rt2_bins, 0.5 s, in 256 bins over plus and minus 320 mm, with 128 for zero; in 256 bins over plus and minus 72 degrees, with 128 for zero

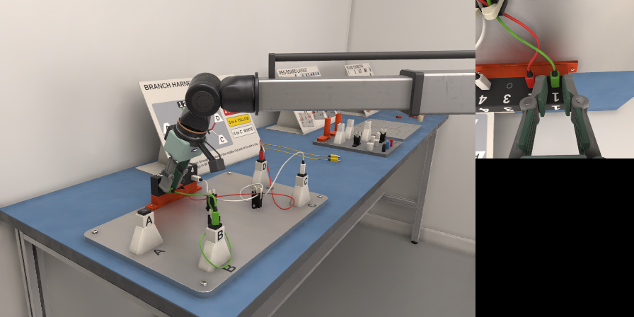R 975 530 75, 43 1 -90, 0 100 1, 19. Base. Camera 391 1114 383, 54 -79 -29, -82 -57 2

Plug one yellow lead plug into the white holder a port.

0 121 95 154 157 129 93 194 128 128 128
